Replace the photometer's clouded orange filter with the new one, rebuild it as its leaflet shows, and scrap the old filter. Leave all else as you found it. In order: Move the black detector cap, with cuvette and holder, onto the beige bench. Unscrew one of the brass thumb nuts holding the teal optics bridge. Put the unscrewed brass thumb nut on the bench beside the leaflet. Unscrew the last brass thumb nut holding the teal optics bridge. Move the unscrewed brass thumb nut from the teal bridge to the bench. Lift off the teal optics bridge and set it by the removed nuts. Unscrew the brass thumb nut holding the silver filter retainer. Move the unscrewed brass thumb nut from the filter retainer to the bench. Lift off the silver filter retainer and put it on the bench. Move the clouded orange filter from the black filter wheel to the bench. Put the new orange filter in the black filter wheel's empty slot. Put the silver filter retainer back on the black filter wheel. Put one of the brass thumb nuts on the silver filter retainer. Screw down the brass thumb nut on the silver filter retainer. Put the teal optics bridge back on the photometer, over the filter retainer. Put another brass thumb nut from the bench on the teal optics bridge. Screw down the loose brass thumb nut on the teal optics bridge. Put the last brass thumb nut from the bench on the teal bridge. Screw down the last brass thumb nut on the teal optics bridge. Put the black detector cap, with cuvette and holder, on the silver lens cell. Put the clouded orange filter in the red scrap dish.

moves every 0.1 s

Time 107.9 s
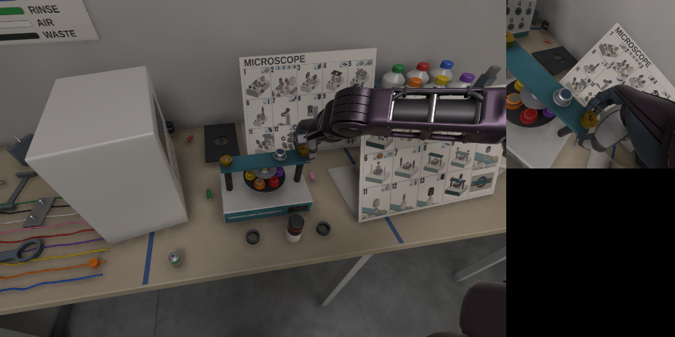C548 R528597356500600500477500597035t512517604i520564605m505567606r492534555l482533549e592538301 E488548

R480500502
R491499513m500496499
R506499519m500499500
R518499520
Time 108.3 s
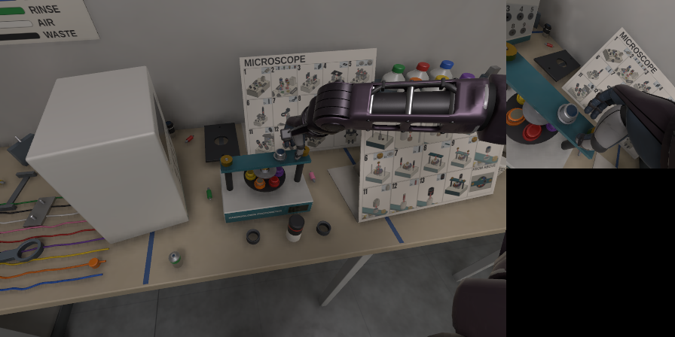C548 R523597359500600500476500597032t512517604i520562605m505561605r492534555l482533549e588537305 E488548

R525499513m500501500
R527500506e514501487
R519500497t493511500
R507500487t498507500
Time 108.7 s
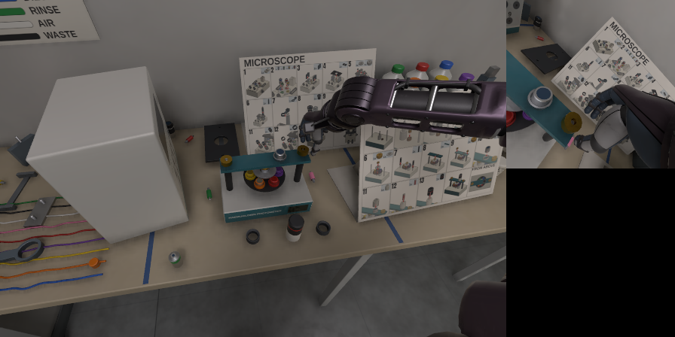C548 R534597363500600500476500597034t512515604i520562605m505562605r492534555l482533549e592539300 E488548

R492499479t500502500
R482499479
R484499493t501499500
R491500505
